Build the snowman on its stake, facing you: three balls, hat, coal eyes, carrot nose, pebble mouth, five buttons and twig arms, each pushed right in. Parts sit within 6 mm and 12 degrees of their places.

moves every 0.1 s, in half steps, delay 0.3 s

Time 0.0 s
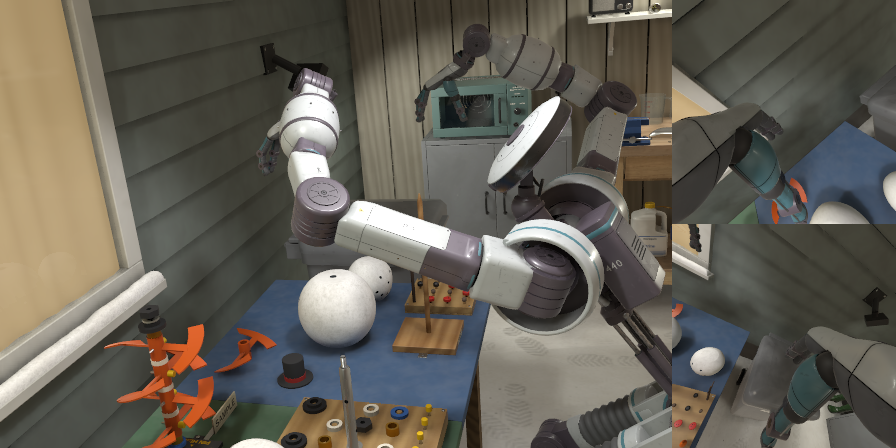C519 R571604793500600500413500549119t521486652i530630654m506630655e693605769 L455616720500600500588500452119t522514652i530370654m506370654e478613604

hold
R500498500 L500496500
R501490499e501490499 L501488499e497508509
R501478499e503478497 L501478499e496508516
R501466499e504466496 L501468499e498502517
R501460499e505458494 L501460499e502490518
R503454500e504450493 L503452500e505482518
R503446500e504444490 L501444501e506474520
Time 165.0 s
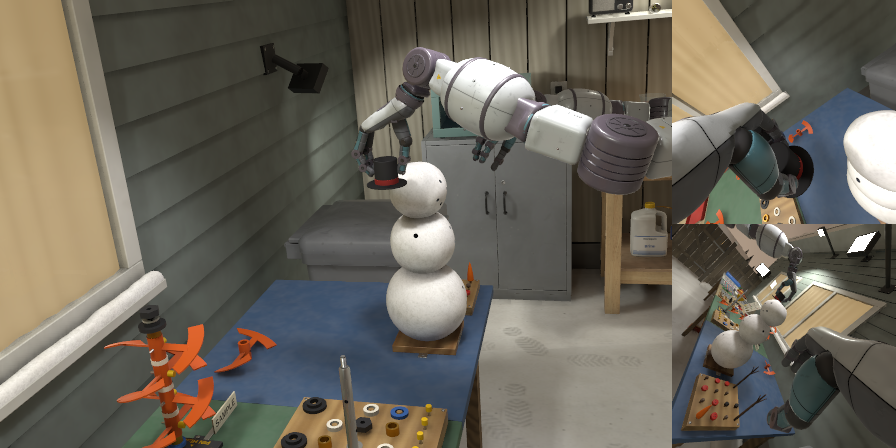C519 R604641784446583483445450433078t521509653i530607654m506607654e756628814 L520600649500600500592500461047t522477653i530410655m505409654e615583557

L558504604501522499500e486502544
L557506600501520499500e489504544
L546510582500516500500e490504537
L533510558500512500500
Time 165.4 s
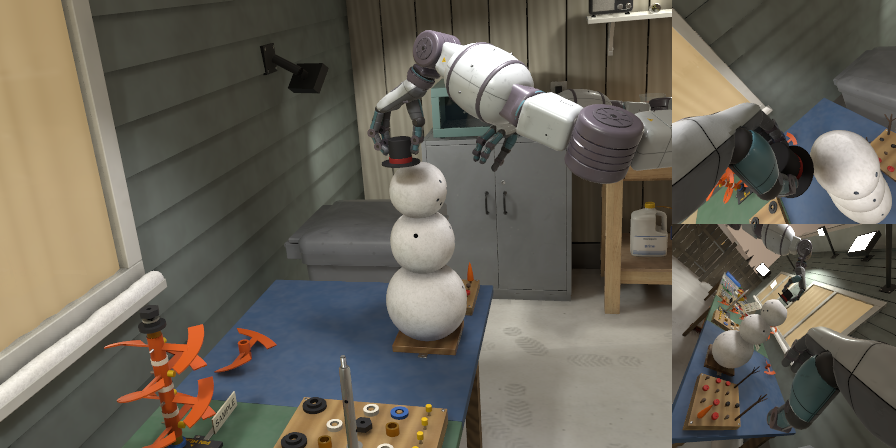C519 R605641784446583483445450433078t521509653i530607654m506607654e756627815 L531596669500600500585500447047t522477653i530410655m505409654e612581566

R501502499 L521506536501508499500
L512498522
L506500511500502500500
L503504506500502500500
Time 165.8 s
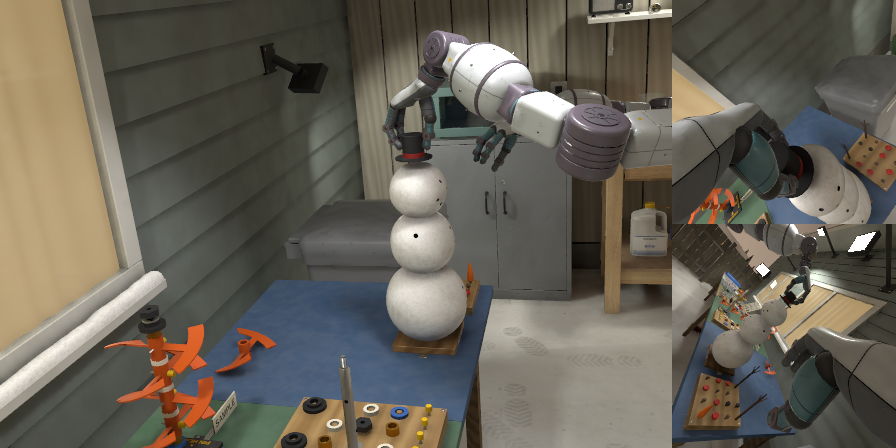C519 R605641784446583483445450433078t521509653i530607654m506607654e756627815 L538598683500600500580500440047t522477653i530410655m505409654e610582572

hold
hold
hold
L500514497
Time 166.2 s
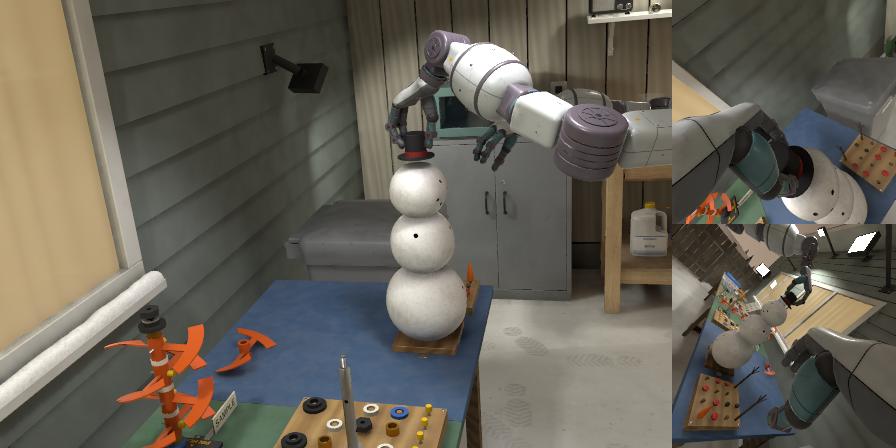C519 R605641784446583483445450433078t521509653i530607654m506607654e756627815 L539598684500600500579500439047t522477653i530410655m505409654e610582573

L500528497
R500500500 L500534497
L500524500
L500510500
L500504500t500491499i500506499m500503500
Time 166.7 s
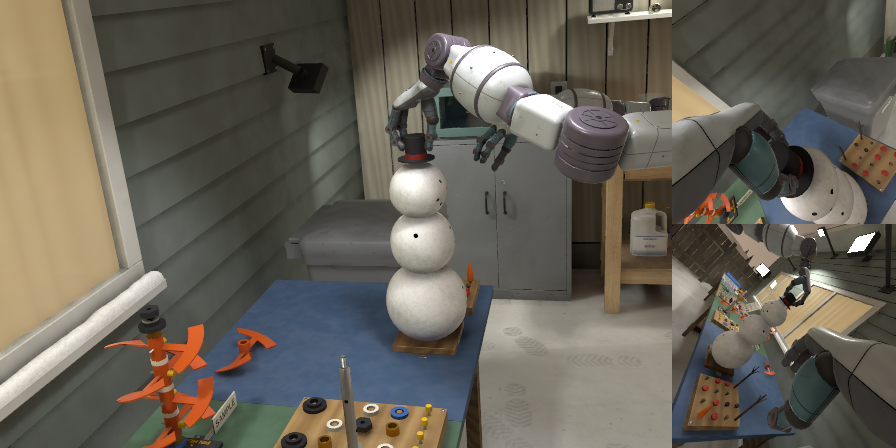C519 R605641784446583483445450433078t521509653i530607654m506607654e756627815 L539601684500600500579500439047t522477653i530410655m505409654e610585572

Lt500497500i500502500m500501500
Lt500501500i500499500m500500499
Lm500499500
Lt500501500i500499500m500499500
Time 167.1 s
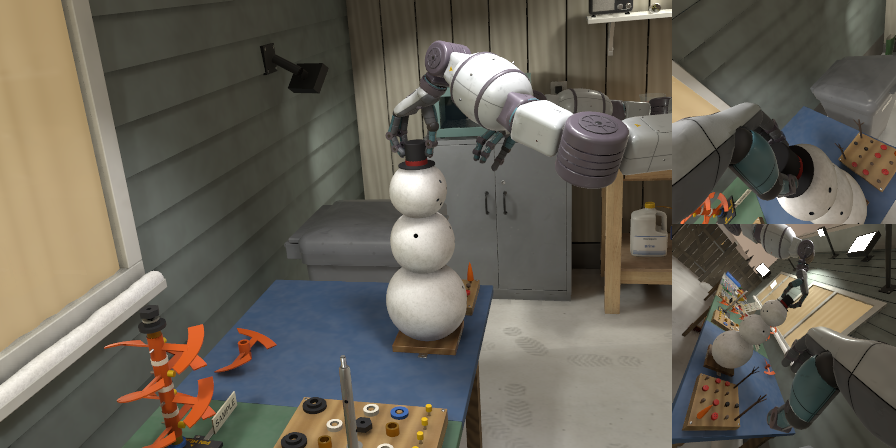C519 R605641784446583483445450433078t521509653i530607654m506607654e756627815 L539603684500600500579500439047t521477653i530410655m505409655e610586571

Lt500501500i500499500m500499500
Lt500503500i500497500m500497500
Lt500507500i500492500m500493500
Lt500509500i500489500m500490500
Lt500510500i500488500m501489500
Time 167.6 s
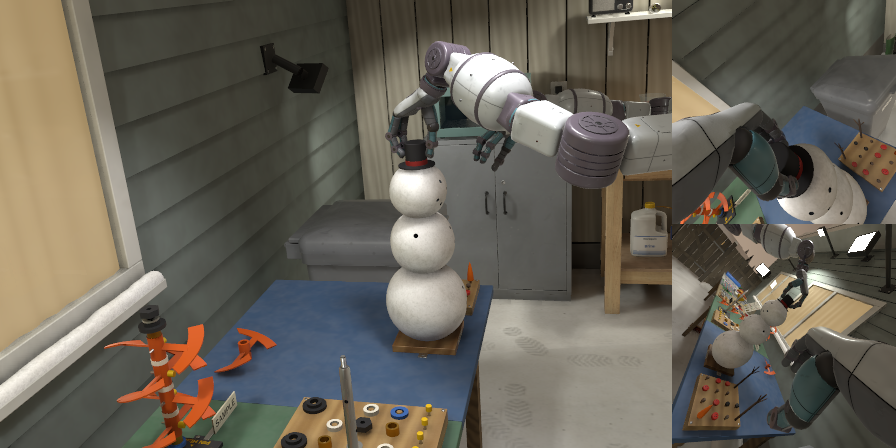C519 R605641784446583483445450433078t521509653i530607654m506607654e756627815 L539604684500600500579500439051t521479653i530408655m505407655e610586571

Lt500509500i500490500m501490500
Lt500505500
Lm500497500
hold
